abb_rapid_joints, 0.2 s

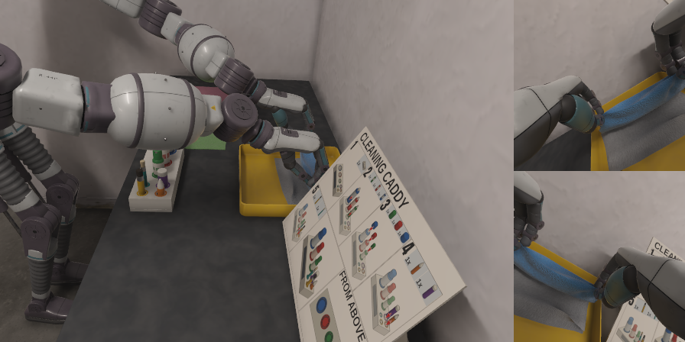R joints 72 51 -73 78 21 -30 62, 906 -386 94, 38 0 -92, 92 -2 38, 0, tips 22 52 151, 28 70 154, 6 57 150. L joints 79 3 -82 63 5 -60 80, 904 -184 94, 37 -1 -93, -93 1 -37, 0, tips 23 -58 151, 29 -77 153, 6 -66 154. Torso joints 529. Base. Camera 716 -1167 611, 6 84 -54, 100 -4 6
T_ROB_R: MoveAbsJ [72.3,50.9,-73.3,77.7,21.0,-29.9,62.0], vmax, fine, tool0;
T_ROB_R: g_MoveTo 0.0;
T_ROB_R: Set_thumb [21.8,52.4,150.9];
T_ROB_R: Set_index [28.3,70.4,154.1];
T_ROB_R: Set_middle [6.5,56.5,150.0];
T_ROB_L: MoveAbsJ [78.6,2.9,-82.4,62.6,5.4,-59.7,79.9], vmax, fine, tool0;
T_ROB_L: g_MoveTo 0.0;
T_ROB_L: Set_thumb [23.2,-57.9,150.9];
T_ROB_L: Set_index [29.2,-77.4,153.0];
T_ROB_L: Set_middle [5.6,-65.9,153.7];
Set_torso [528.7];
Set_base [0.0,0.0,0.0];

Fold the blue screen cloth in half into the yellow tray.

T_ROB_R: MoveAbsJ [70.8,52.1,-72.6,80.0,19.6,-30.5,63.4], vmax, fine, tool0;
T_ROB_R: Set_thumb [25.1,75.6,140.7];
T_ROB_R: Set_index [28.7,50.7,145.9];
T_ROB_R: Set_middle [6.9,55.8,148.8];
T_ROB_L: MoveAbsJ [78.2,3.8,-83.5,65.0,5.0,-61.2,81.0], vmax, fine, tool0;
T_ROB_L: Set_thumb [25.5,-81.7,138.9];
T_ROB_L: Set_index [29.0,-64.3,148.6];
T_ROB_L: Set_middle [6.9,-57.1,149.0];
Set_base [-0.1,-0.1,0.0];
